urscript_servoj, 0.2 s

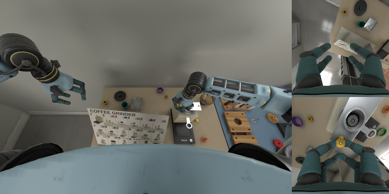R joints 60 59 -88 120 -113 76 35, 361 -190 953, -3 5 -100, -88 -48 0, 17, tips 18 -16 130, 19 18 131, -19 5 127, -19 -5 127. L joints 98 88 -95 137 -87 92 -21, 332 298 1125, 0 0 -100, 35 -94 0, 44, tips 19 30 131, 19 -30 131, -19 -31 131, -19 30 131. Torso joints 843. Base. Head 0 62. Camera 117 2 1524, 47 0 -88, 0 -100 0
servoj([1.0498, 1.0257, -1.5394, 2.1024, -1.9727, 1.3255, 0.6098]) # right
rq_move(215) # right
set_thumb([0.018, -0.016, 0.130]) # right
set_index([0.019, 0.018, 0.131]) # right
set_middle([-0.019, 0.005, 0.127]) # right
set_ring([-0.019, -0.005, 0.127]) # right
servoj([1.7071, 1.5284, -1.6519, 2.3873, -1.5266, 1.6040, -0.3586]) # left
rq_move(153) # left
set_thumb([0.019, 0.030, 0.131]) # left
set_index([0.019, -0.030, 0.131]) # left
set_middle([-0.019, -0.031, 0.131]) # left
set_ring([-0.019, 0.030, 0.131]) # left
set_torso([0.843])
set_base([0.000, 0.000, 0.0000])
set_head([-0.0009, 1.0804])

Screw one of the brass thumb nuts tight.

servoj([0.9859, 1.0178, -1.4639, 2.0896, -2.0205, 1.3318, 1.2890]) # right
rq_move(249) # right
set_thumb([0.019, 0.013, 0.114]) # right
set_index([0.019, -0.024, 0.103]) # right
set_middle([-0.019, -0.024, 0.105]) # right
set_ring([-0.019, 0.024, 0.105]) # right
servoj([1.7074, 1.5301, -1.6518, 2.3891, -1.5269, 1.6040, -0.3582]) # left
set_thumb([0.019, 0.031, 0.131]) # left
set_index([0.019, -0.031, 0.131]) # left
set_ring([-0.019, 0.031, 0.131]) # left
set_head([-0.0026, 1.0805])
